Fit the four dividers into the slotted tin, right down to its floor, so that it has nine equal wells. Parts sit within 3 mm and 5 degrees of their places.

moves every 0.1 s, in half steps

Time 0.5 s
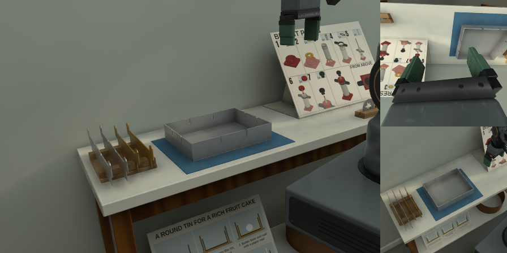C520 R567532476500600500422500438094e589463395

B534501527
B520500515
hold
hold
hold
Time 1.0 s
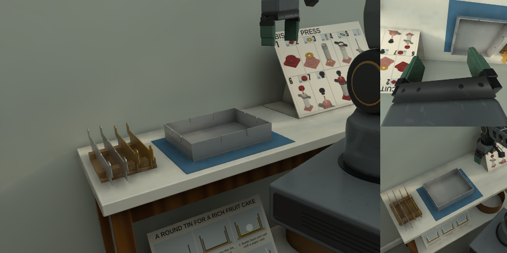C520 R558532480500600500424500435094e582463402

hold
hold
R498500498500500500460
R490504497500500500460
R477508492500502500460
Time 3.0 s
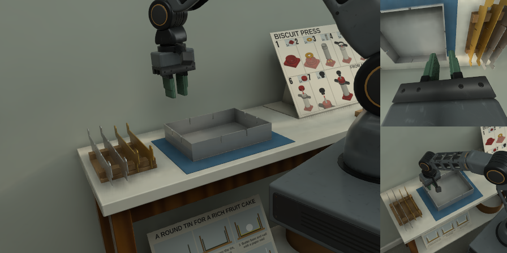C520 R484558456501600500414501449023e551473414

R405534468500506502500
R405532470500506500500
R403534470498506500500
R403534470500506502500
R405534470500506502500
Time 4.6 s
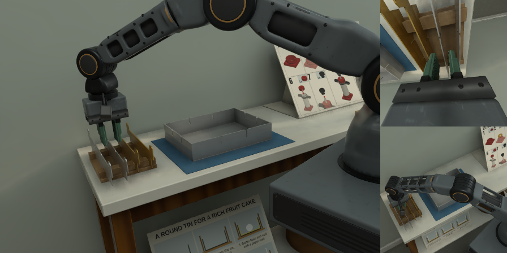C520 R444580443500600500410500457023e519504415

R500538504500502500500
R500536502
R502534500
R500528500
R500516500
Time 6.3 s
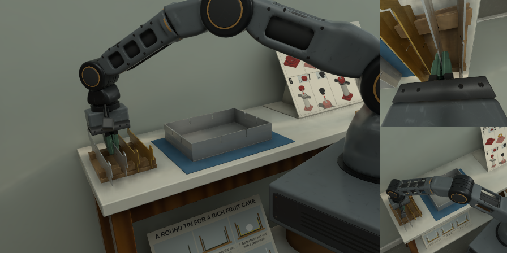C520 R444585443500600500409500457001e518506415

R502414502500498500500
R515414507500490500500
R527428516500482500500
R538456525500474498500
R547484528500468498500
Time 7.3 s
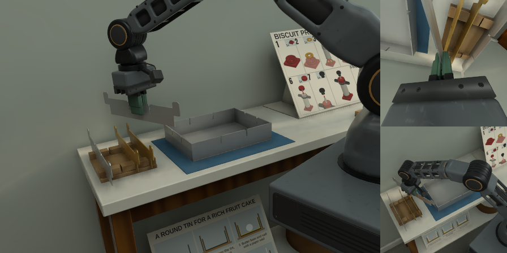C520 R463565454501600500439501421001e534487418

R551500528500464498500
R551502530500464498500
R551502530500464498500
R551500530500466498500
R551502530500466498500
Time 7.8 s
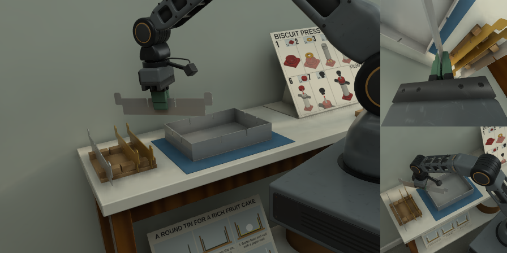C520 R477566462502600500469501405001e541482420

R551502530500464498500
R551500530500464498500
R551500530500464498500
R551502530500464500500
R551502528500464500500
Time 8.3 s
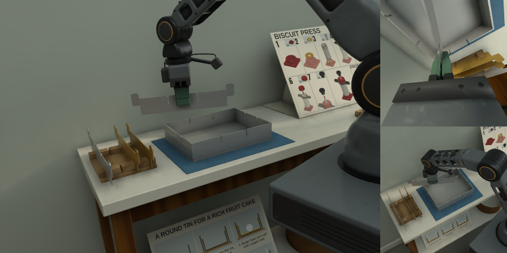C520 R492567471502600501504501400001e548478422

R553502528500466498500
R551500530500464498500
R549504530500464498500
R546518526500468498500
R540534523500474500500
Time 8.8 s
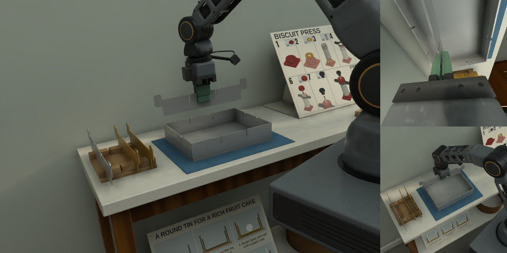C520 R505569478503600502536500407001e553477424

R523542514500484500500
R508538505
R502524500
hold
hold
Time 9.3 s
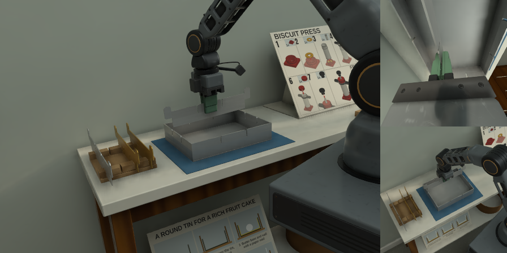C520 R508576480503600502542500409001e553479427

hold
R500500498
R500504498500498500500
R500506498
R500510498
R500510500
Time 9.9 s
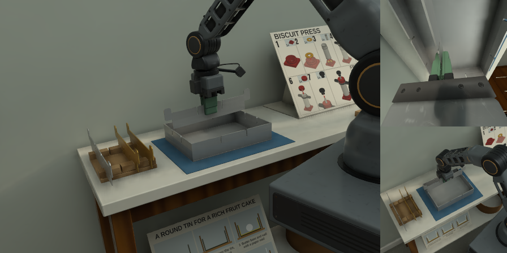C520 R508578479503600502543500410001e552479427

R500510500
R502510500
R502512500
R500512500
R500510500
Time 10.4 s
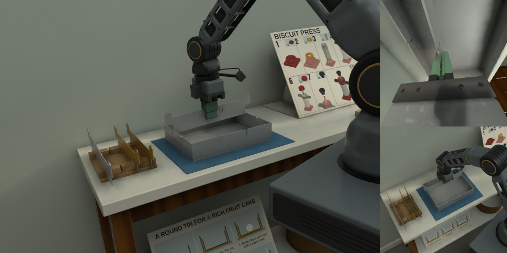C520 R508581480503600502543500410001e551480429

R500510500
R500510500
R500510500
R500508500
R498508500
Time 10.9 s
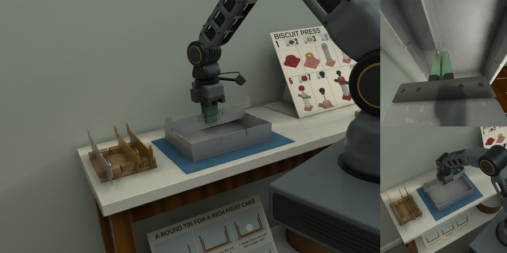C520 R508584479503600502543500410001e550481430

R498508500500500502500
R500508500
R502510500498500504500
R502512500
R502512500498500502500
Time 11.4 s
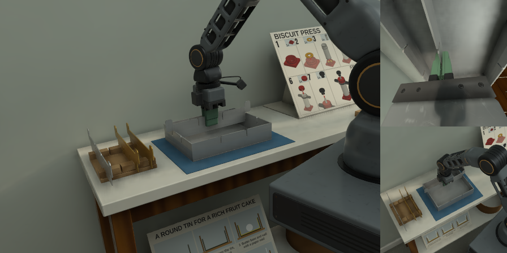C520 R508587480501600501543501410001e550482431

R500510500
R500510500
R500510500
R500510500
R500510500
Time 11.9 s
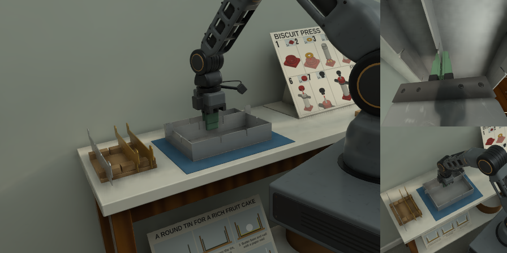C520 R508590480500600501543500410001e549484432

R500512500
R500510500
hold
R500500500
hold
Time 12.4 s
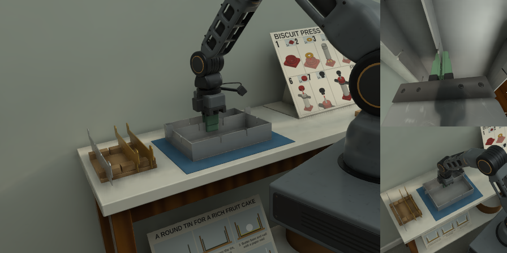C520 R508591480500600501543500410001e549484432

hold
hold
hold
hold
R500500500500500500522
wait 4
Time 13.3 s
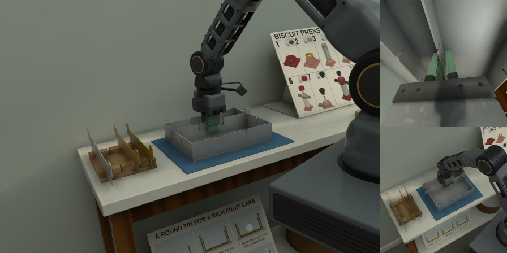C520 R508591480500600500543500410016e549484432

hold
hold
hold
R500478500
R500454500
R498432498500502500500
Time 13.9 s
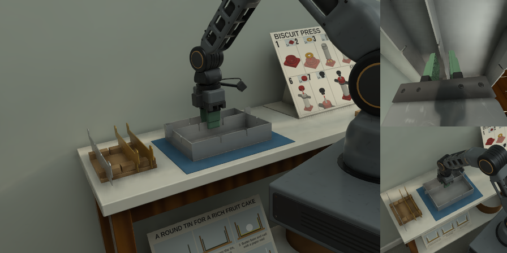C520 R508586480500600501543501410023e551482430

R492424497500506500500
R473436486500516500500
R454458474500528500500
R443482469500534500500
R441496467500536500500
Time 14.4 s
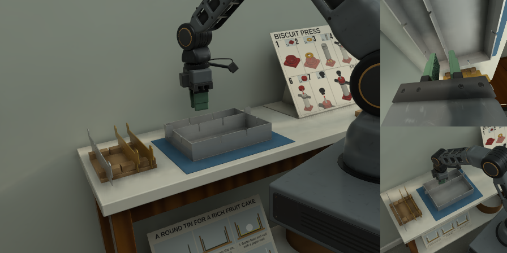C520 R500572475500600501525501403023e551478424

R441500467500536500500
R441500469500536500500
R443502469498536500500
R443500467498536502500
R443500467500536502500
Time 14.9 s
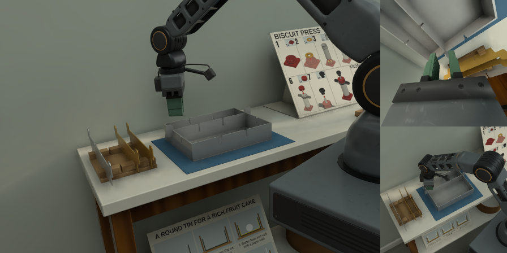C520 R483572466500600500491500400023e543482422

R441500467500536500500
R441502467500536500500
R441500467500538502500
R443500467500538502500
R443500469500536500500
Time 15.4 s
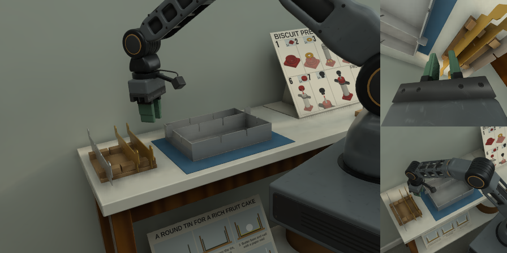C520 R467572457500600501457501410023e534487419

R443500469500536500500
R443500467500536502500
R443500467498536502500
R441502467498536500500
R441502469500536500500
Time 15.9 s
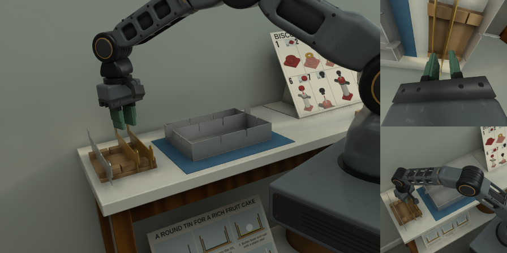C520 R451572448500600500428500430023e525496416

R443502469500536502500
R443508467500536502500
R445516468500534500500
R460528477500524500500
R479534488500512502500
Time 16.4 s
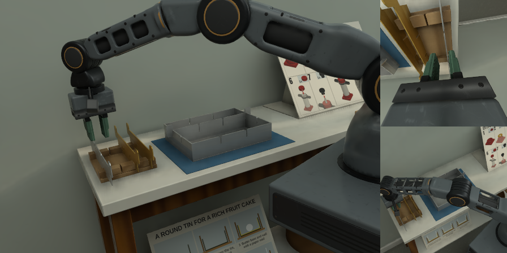C520 R437575440500600500411500455023e516511414

R494524497
hold
R500500502500500500500
hold
hold
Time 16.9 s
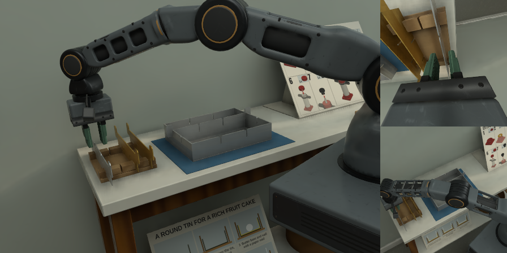C520 R436578439500600500410500457023e515513413

R500514500
R500528502
R502536502
R502536502
R500534500
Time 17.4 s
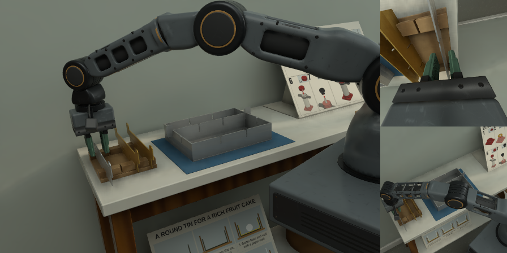C520 R436585439500600500410500457023e514515414

R500528500
R500514500
hold
hold
R500500500500502500477
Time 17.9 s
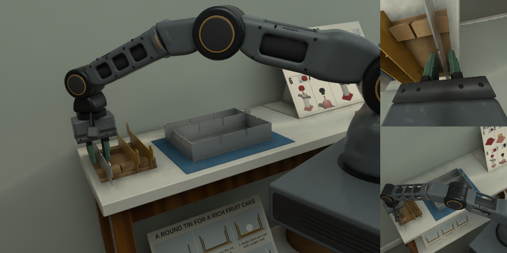C520 R436589440500600500410500457023e514517414

hold
hold
hold
hold
hold
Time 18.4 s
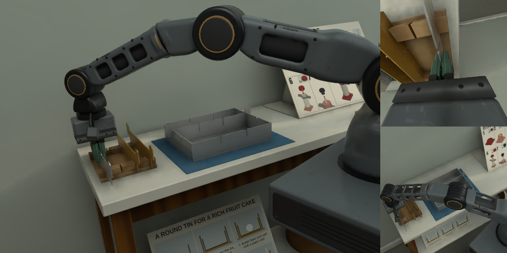C520 R436589439500600500409500458002e514517414

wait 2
R500496500
R500478500
R500456500
R500432500
R502416502500498500500
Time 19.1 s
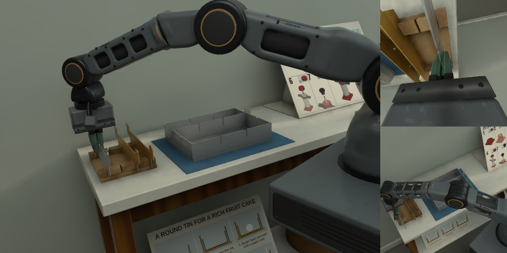C520 R436580439500600500409500458001e515513414

R517412507500490500500
R533426511500482500500
R548456516500472498500
R558484519500466498500
R562498523500464498500
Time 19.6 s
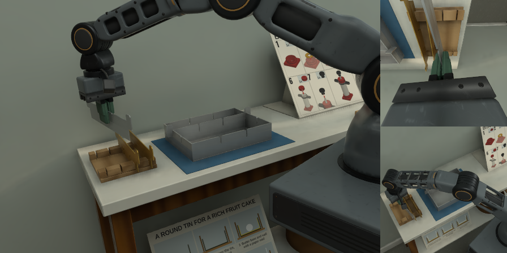C520 R446565443500600500420500440001e523498414

R564498523500464498500
R564500521500464498500
R564502521500464498500
R564502521500464498500
R562500521500466498500
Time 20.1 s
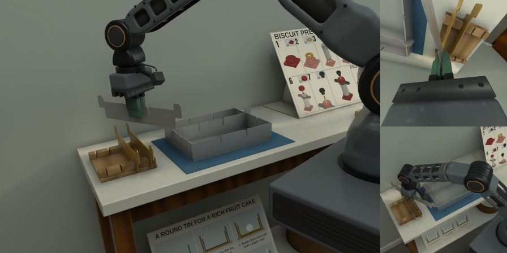C520 R463566449501600500445501417001e534486415

R562500523500466498500
R562500523500464498500
R564500523500464498500
R564502521500464498500
R562502521500464498500
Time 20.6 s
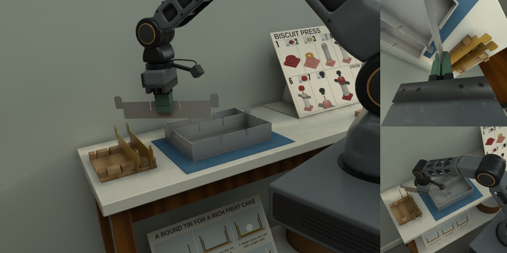C520 R481566454502600501476501403001e544478415

R562500523500464498500
R562500523500464498500
R564502521500464498500
R562502521500466500500
R562500521500466498500
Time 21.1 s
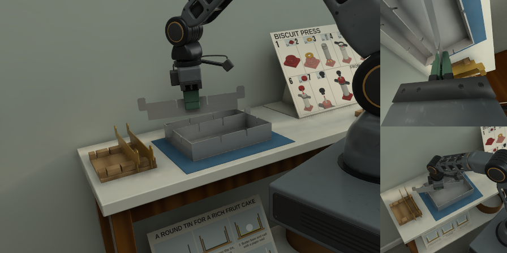C520 R498567460502600501510501401001e553473416

R562500523500464498500
R562504521500464498500
R558518519500468498500
R548534516500474498500
R527542510500484500500
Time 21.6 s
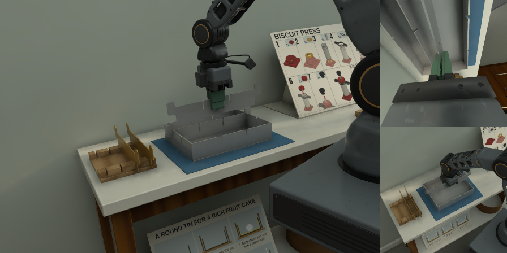C520 R514571466503600502540501408001e560471417

R510538503
R502522500
hold
hold
R498500500
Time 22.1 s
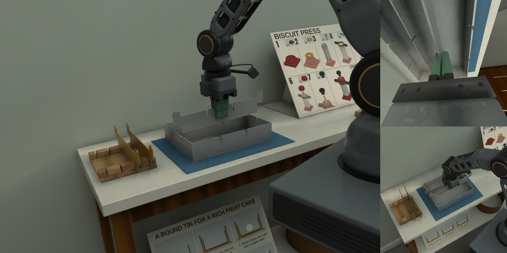C520 R515576466503600502542501409001e558472419

R498502498
R500506498500500498500
R502508498
R500510500
R500510500
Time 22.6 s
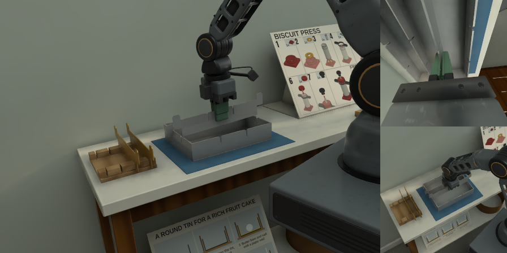C520 R515578466503600502542500409001e557473419

R500510500
R500510500
R500512500
R500512500
R500510500
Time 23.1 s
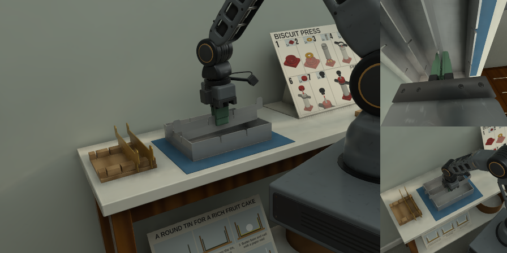C520 R515582466503600502542500409001e556474421

R500510500
R500510500
R500510500
R500508500
R498508500500500502500
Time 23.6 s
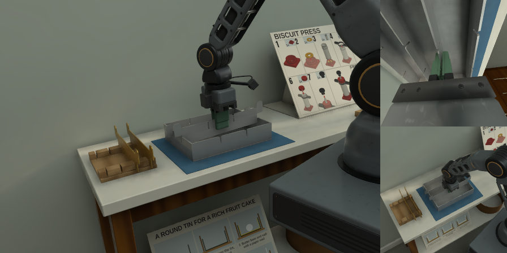C520 R515584466503600502542500409001e555475422

R500508500498500504500
R502508500
R500510500498500502500
R500512500498500504500
R502510502
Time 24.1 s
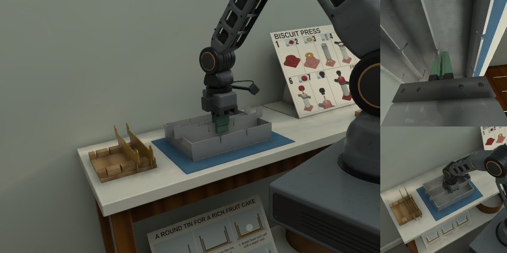C520 R515587466500600501543501409001e554476423

R502510500
R500512498
R500512498
R502510500
R502510500
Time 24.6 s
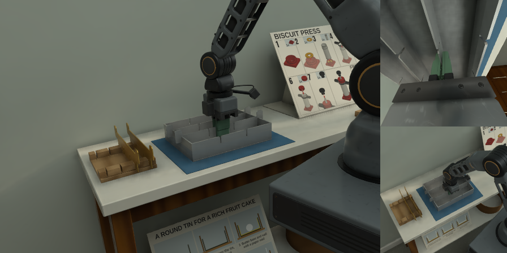C520 R515590466500600500543500410001e553477425

R500512500
R500510498
R500498500
hold
R500500500500500500500
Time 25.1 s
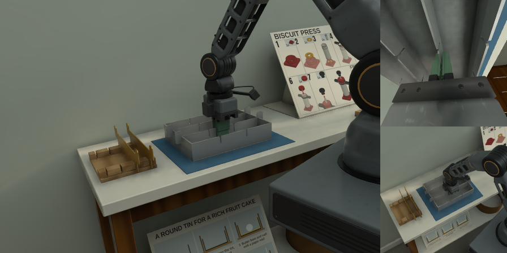C520 R515591466500600500543500410001e553477425

hold
hold
hold
R500500500500500500522
hold
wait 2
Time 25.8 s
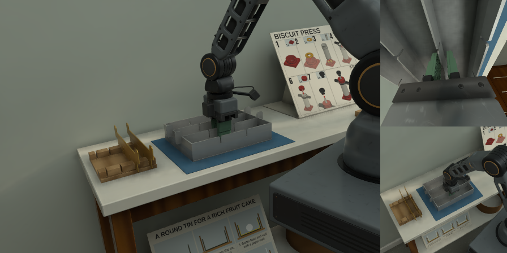C520 R515591466500600500543500410021e553478425

hold
hold
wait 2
R500478500
R500454500
R498432498500502500500
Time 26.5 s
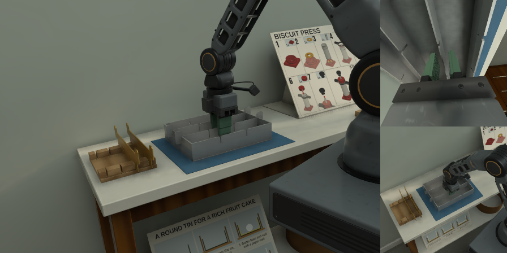C520 R515586466500600500543500410023e555475423

R494424499500506500500
R479436494500518500500
R463458491500528500500
R455480488500534498500
R455494488500536500500
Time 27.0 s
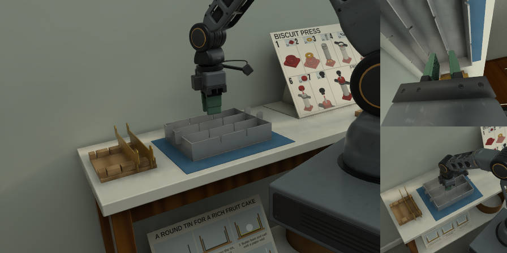C520 R508572464500600501524501403023e557472417

R457500488498536500500
R457502488498536500500
R457502488500536500500
R455500488500536500500
R455500488500536502500
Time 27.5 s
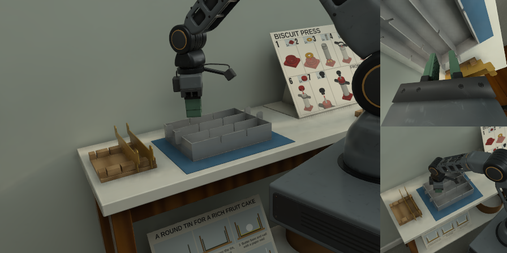C520 R496572461500600500490500401023e551475418

R457500488500536502500
R457500488500536500500
R457500488500536500500
R455500488500536500500
R457500488500536500500
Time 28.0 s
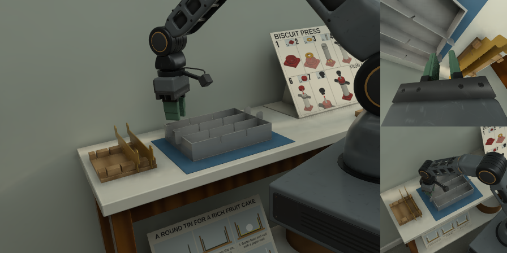C520 R484572457500600500457500410023e544479418

R457500488500536500500
R457500490500534502500
R455500488500534502500
R455500488500536500500
R457502488500536500500
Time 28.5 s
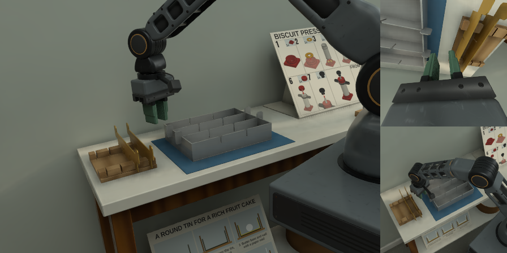C520 R471572454500600500429500430023e537484417

R457504488500536500500
R457508488500536500500
R459516489500534502500
R469528493500524502500
R484532495500514500500
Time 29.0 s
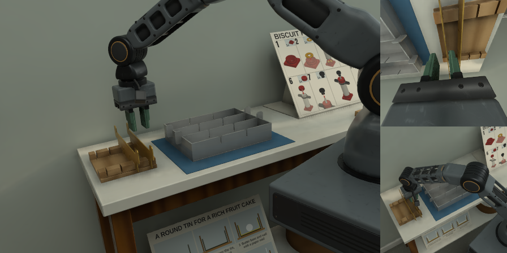C520 R461575451500600500411500455023e530491417

R492522497
hold
hold
R502500502
hold
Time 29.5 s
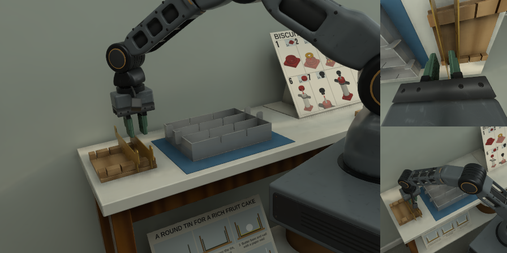C520 R459578451500600500410500457023e528493418

hold
R500514500
R500528500
R500536500
R502536500500502502500
